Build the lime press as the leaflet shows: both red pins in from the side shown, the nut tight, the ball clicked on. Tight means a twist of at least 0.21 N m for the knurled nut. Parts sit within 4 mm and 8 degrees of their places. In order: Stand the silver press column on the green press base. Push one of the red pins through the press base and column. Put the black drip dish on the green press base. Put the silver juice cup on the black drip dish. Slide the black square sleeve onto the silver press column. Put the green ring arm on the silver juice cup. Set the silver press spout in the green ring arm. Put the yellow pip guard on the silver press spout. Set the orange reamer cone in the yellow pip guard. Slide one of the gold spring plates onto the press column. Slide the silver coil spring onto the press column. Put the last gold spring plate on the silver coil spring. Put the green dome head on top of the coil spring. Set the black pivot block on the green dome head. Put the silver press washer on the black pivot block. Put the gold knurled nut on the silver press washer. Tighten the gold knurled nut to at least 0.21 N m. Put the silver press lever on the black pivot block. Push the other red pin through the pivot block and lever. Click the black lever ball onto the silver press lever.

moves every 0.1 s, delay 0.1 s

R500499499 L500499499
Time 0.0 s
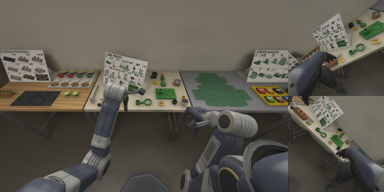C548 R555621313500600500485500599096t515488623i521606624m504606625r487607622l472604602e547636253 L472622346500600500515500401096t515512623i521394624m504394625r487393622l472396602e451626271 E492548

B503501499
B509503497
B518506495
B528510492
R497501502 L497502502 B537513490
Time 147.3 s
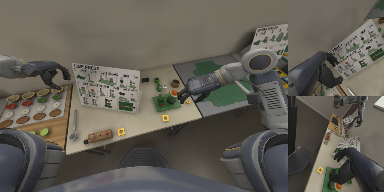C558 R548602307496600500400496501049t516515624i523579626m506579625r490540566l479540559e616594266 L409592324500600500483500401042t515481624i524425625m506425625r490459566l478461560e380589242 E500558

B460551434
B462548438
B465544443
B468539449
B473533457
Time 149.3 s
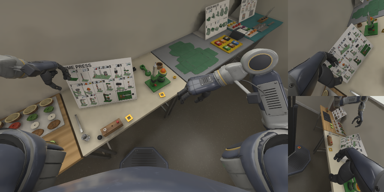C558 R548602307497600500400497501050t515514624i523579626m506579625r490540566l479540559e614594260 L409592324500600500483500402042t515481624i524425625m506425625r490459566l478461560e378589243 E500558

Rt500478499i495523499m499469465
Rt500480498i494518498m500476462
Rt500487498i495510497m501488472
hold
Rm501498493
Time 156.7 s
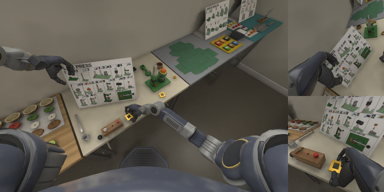C558 R474669315453581465440500580023t516520607i517572608m506544564r490542557l478542552e573627260 L413591333503600498480499402042t515481624i524425625m506425625r490459566l478461560e378585253 E500558

R517470527500516501500t500507498i501492498 L523494541499503496500e506484541
R517469528500517500500t500508498i501491497 L522493541499504496500e509484541
R516469528500518500500t500509498 L522493541498504497500
R516469527500518500500t501510497i502490496m500501500l500500499 L522494542498503497500
R515469526500518500500 L522494542498503496500
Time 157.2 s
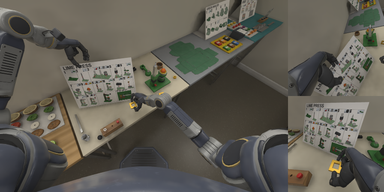C558 R481653329445581480466500594023t516520607i517572608m506544563r490543556l478542551e572628259 L425588356509599493473496404042t515481624i524425625m506425625r490459566l478461560e381577276 E500558

R515469526500517500500 L522494542498504496500
R514469526501517500500 L521494542499504496500e524483536
R514469525501518500500 L521494541499503496500
R513470524500518500500 L520494538498503496500
R513470523500518500500e500489528 L516495529498502497500
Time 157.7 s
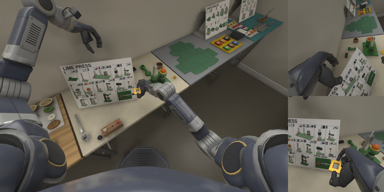C558 R489636345441581500499499600023t516521607i518572608m506545563r490543556l478542551e571626267 L436585379516598487466493406042t515481624i524425625m506425625r490459566l478461560e394568296 E500558

R513471523500518500500e500487529 L511496520499501498500
R513472522501518500500e497487528 L505497510
R513474522501518500500
R513476522500518500500 L500499498501500500500
R514478522500518500500
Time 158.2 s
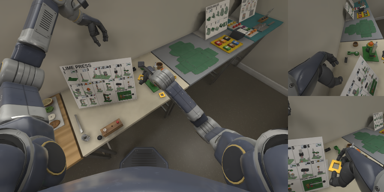C558 R495621359445581520533499595023t516521607i518572608m506545563r490543556l478542551e569620281 L441584389519597484464492407042t515481624i524425625m506425625r490459566l478461560e403563304 E500558

R515480522500517500500
R517484522500517500500
R519488522500518500500
R521491522500518499500e495486517
R523496523501517499500e496488514
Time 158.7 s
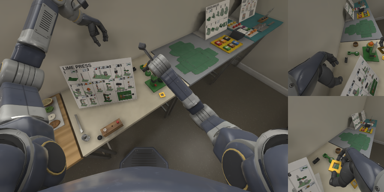C558 R504612372454581536562500578023t516521607i518572608m506545563r490543556l478542551e565613292 L441584389519597485464492407042t515481624i524425625m506425625r490459566l478461560e403564304 E500558

R523501523501516500500e496491510
R521504518500514500500
R517505513500510500500
R510503506500505500500
hold
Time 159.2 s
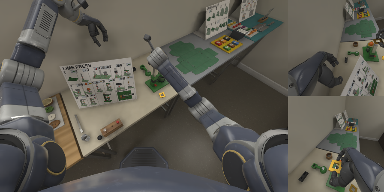C558 R516613384466581547581499559023t516521607i518572608m506545563r490543556l478542551e563609297 L441584389519597485464492407042t515481624i524425625m506425625r490459566l478461560e403564304 E500558

R501499499
hold
R500500499501500500500
R501506498502501499500
R501513497502502499500
R501518497
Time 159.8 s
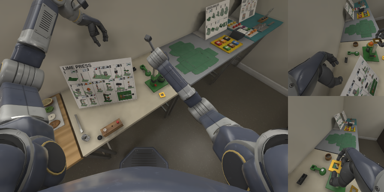C558 R517614384467581549582498557023t516521607i518572608m506545563r490543556l478542551e563609296 L441584389519597485464492407042t515481624i524425625m506425625r490459566l478461560e403564304 E500558

R500519498500501500500
R501515499
R501509499
R501507499
R501506498
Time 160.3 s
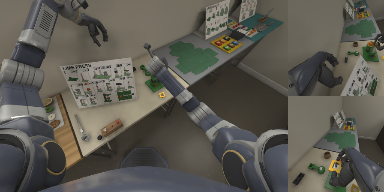C558 R517622384469581550583497556023t516521607i518572608m506545563r490543556l478542551e563613293 L441584389519597485464492407042t515481624i524425625m506425625r490459566l478461560e403564304 E500558

R500503498
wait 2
R501499499
hold
R501498499
R501498499
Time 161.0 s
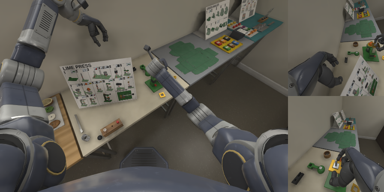C558 R517624384469581550583497556023t516521607i518572608m506545563r490543556l478542551e563613292 L441584389519597485464492407042t515481624i524425625m506425625r490459566l478461560e403564304 E500558

hold
hold
R501509499e502501499
R501519499e502504495
R501526499e501506492
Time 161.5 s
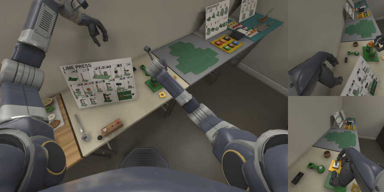C558 R517627384469581550583497556023t516521607i518572608m506545563r490543556l478542551e563613292 L441584389519597485464492407042t515481624i524425625m506425625r490459566l478461560e403563304 E500558

R500528498e500507492
R501527498e499506492
R501525499e499505493
R501519499
R501513498
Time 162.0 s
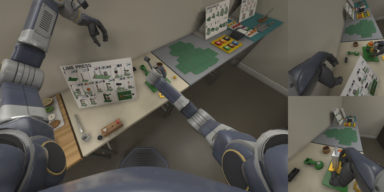C558 R517642384469581550583497556023t516521607i518572608m506545563r490543556l478542551e563617287 L441584389519597485464492407042t515481624i524425625m506425625r490459566l478461560e403563304 E500558

R501508499
R501506499t502510497i500490496
R501504499
hold
hold
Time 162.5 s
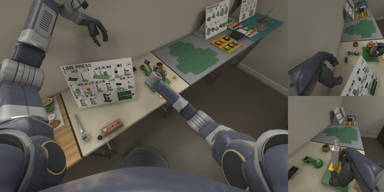C558 R517646384469581550583497556023t517520607i517572608m506545563r490543556l478542551e563618286 L441584389519597485464492407042t515481624i524425625m506425625r490459566l478461560e403564304 E500558

R501500499t501505499i501495499
Rt499500500i500499500
Rt500498500i500502500
Rt499497500i499503500
Rt498496501i499505500
Rt499494504i499507503m500499503r500499502l500499501
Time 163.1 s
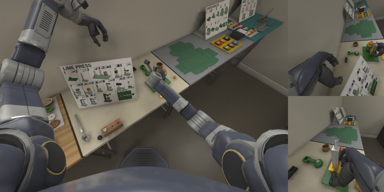C558 R517646384469581550583498556026t517519607i516574608m506545563r490543556l478542551e563618286 L441584389519597485464492407042t515481624i524425625m506425625r490459566l478461560e403564304 E500558

Rt499495502m500498506r501497503l501497503
Rm500498508r500498506l500499504
Rm500499507r500499504l501499503
Rt500501500m500500505r500500503l501500506
Rt500501500r500500502
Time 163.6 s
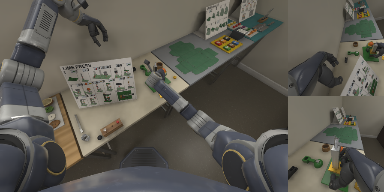C558 R517646384469581550583497556034t516513609i515581611m506543571r490540561l478540554e563618286 L441584389519597485464492407042t515481624i524425625m506425625r490459566l478461560e403564304 E500558

Rr500500502
Rr500500502
R502495496r500500502
R505488492r500500502
R508482488r500500502
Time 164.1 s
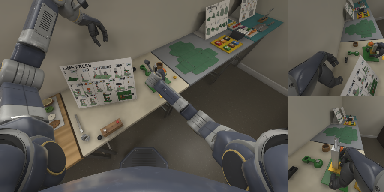C558 R517645384469581550583497556034t516513609i515581611m506543574r490540564l479539559e563618285 L441584389519597485464492407042t515481624i524425625m506425625r490459566l478461560e403564304 E500558

R509478486
R509479487
R507482488
R505488492e505499500
R502494496
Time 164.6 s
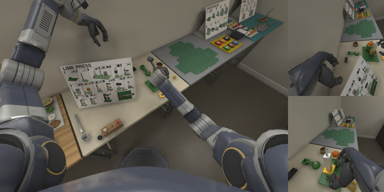C558 R521635378469581550583498556034t516513609i515581611m506543574r490540566l479540559e565620282 L441584389519597485464492407042t515481624i524425625m506425625r490459566l478461560e403564304 E500558

hold
hold
R501500499
Rt500499501i500501501m500500501
Rt501496507i501506508m499501512
Rt501488513i503516513m499510532
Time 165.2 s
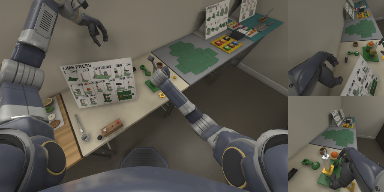C558 R521634377469581550583497556035t516513610i515582612m506543575r490540566l479540559e566620282 L441584389519597485464492407042t515481624i524425625m506425625r490459566l478461560e403564304 E500558

Rt500480513i504521511m499539547
Rt498480507i507516505m501559537
Rt501487501i503507501m501544518
Rt499494499i504502500m501526502
Rm501511499
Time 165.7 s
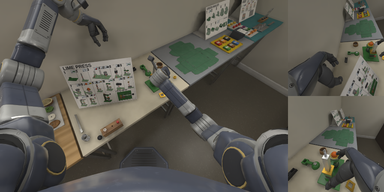C558 R521634377469581550583498556096t516489623i522605625m506597626r490540566l479540559e566620282 L441584389519597485464492407042t515481624i524425625m506425625r490459566l478461560e403564304 E500558

hold
hold
R500495487498497498500t500509501i500488501m500490500
R498491474496492497500t500517501i500485501m500487500
R491488465495488496500i500486500m500488500
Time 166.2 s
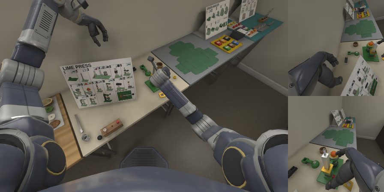C558 R521632373469582547581497559091t515493624i524598625m507600625r490540566l479540559e567620281 L441584389519597485464492407042t515481624i524425625m506425625r490459566l478461560e403564304 E500558

R484487460494486496500t500513500i500488500m500488500e503503494
R476488460493485496500i500494500m500488500e501500500
R470490463494484497500t500508500i500494500m500494500e497498504
R464492467494484498500i500496500m500495500e494497508
R461494469495485499500i500498500m500499500e491496511
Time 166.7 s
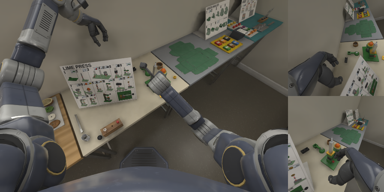C558 R509627353464588529562500578058t515511624i524584625m507584625r490540566l479540559e567622278 L441584389519597485464492407042t515481624i524425625m506425625r490459566l478461560e403563304 E500558

R459495471495485500500t501509500i500496500m500495500r500501498l500500499e489495512
R458497472496486501500t500502500i500498500m500499500r500501500l500499500e487495513
R458499473497486501500t500499500i500499500m500499500r500500501e486495512
R457501474497486502500r500500501l500500501e485496511
R457502475497486502500e484495509
